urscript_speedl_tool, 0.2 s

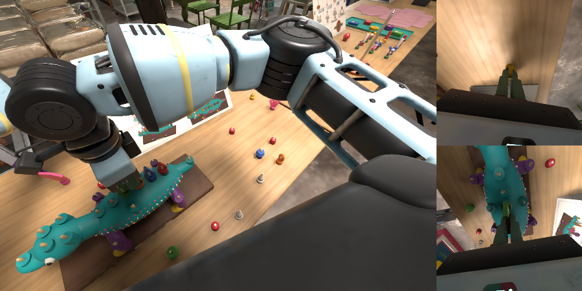R -181 331 158, 0 100 0, -65 0 76, 7. L -391 443 362, 20 98 7, -32 0 95, 7. Base. Camera 472, 0 80 60, 100 0 0

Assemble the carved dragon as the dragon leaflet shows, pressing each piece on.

speedl(in_tool([0.000, 0.000, -0.010, -0.01, 0.01, 0.01]), a=5) # right
rq_move(255) # right
speedl(in_tool([0.000, 0.000, 0.000, 0.00, 0.00, 0.00]), a=5) # left
rq_move(255) # left
set_base([0.000, 0.000, 0.00])
